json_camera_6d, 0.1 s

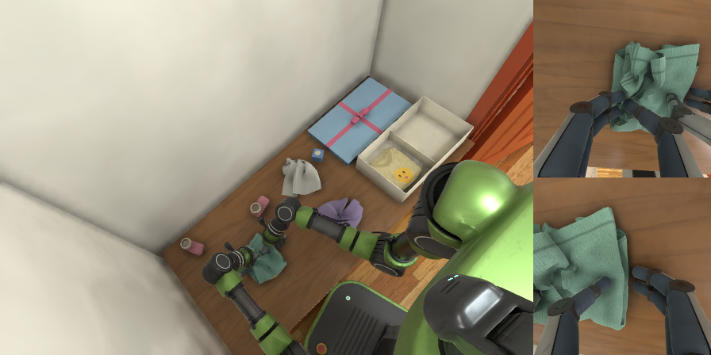R 25 269 1254, 2 54 84, 74 -57 35, 29, tips 0 -24 145, 12 22 147, -12 22 147. L -64 326 1197, 15 43 89, 74 -65 19, 0, tips 0 9 145, 12 -4 147, -12 -5 146. Base. Camera 1257, -15 -43 -89
{"right": {"position": [0.025, 0.269, 1.254], "rotation": [-0.668, -0.620, 0.411, 0.744, -0.570, 0.349], "gripper": 0.029, "thumb": [0.000, -0.024, 0.145], "index": [0.012, 0.022, 0.147], "middle": [-0.012, 0.022, 0.147]}, "left": {"position": [-0.064, 0.326, 1.197], "rotation": [-0.661, -0.627, 0.413, 0.736, -0.649, 0.192], "gripper": 0.000, "thumb": [0.000, 0.009, 0.145], "index": [0.012, -0.004, 0.147], "middle": [-0.012, -0.005, 0.146]}, "base": [0.000, 0.000, 0.000]}

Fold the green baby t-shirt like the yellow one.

{"right": {"position": [0.025, 0.270, 1.256], "rotation": [-0.667, -0.620, 0.413, 0.744, -0.571, 0.346], "gripper": 0.023, "thumb": [0.000, -0.019, 0.146], "index": [0.012, 0.019, 0.146], "middle": [-0.012, 0.019, 0.146]}, "left": {"position": [-0.065, 0.326, 1.197], "rotation": [-0.661, -0.627, 0.413, 0.736, -0.649, 0.192], "gripper": 0.000, "thumb": [0.000, -0.013, 0.132], "index": [0.012, 0.014, 0.137], "middle": [-0.012, 0.014, 0.137]}, "base": [0.000, 0.000, 0.000]}
